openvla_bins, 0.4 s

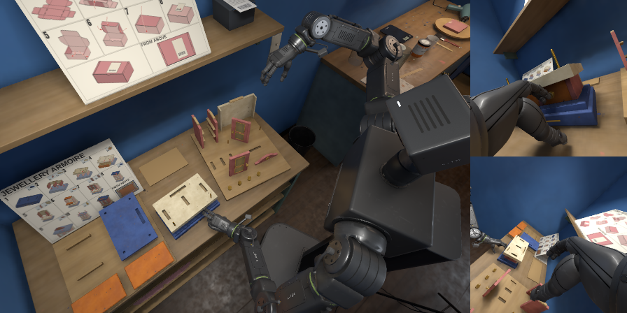R 134 -263 799, -22 60 77, -85 28 -46, 66, tips 12 0 105, 20 78 105, 6 79 105, -8 34 56, -18 33 50. L -102 259 1040, -49 -9 87, 76 45 48, 66, tips 13 0 105, 20 -78 105, 5 -78 105, -8 -34 55, -18 -33 50. Base. Camera 1069, 4 -53 -85

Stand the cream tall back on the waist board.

117 122 162 118 149 155 128 128 137 128 128 118 128 128 118 128 128 128 128 128 128 128 142 128 90 121 133 137 208 128 128 128 128 128 128 128 128 128 128 128 128 128 128 128 128 128 128
